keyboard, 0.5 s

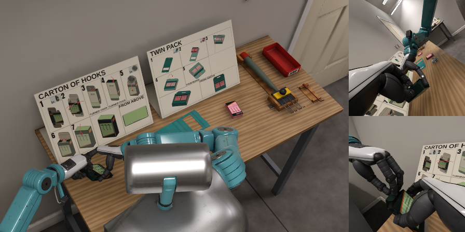R -146 1441 850, -48 70 -53, -75 -1 66, 58, tips 16 11 124, 21 83 125, 4 83 125. L -169 1399 823, 25 92 29, -57 38 -73, 8, tips 15 -35 124, 21 -58 126, 4 -58 125. Base. Camera 1567, 7 79 61, 100 -9 0

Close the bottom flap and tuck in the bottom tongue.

R> x15 thumb -2 0 0 L> d2 f4 w3 x1
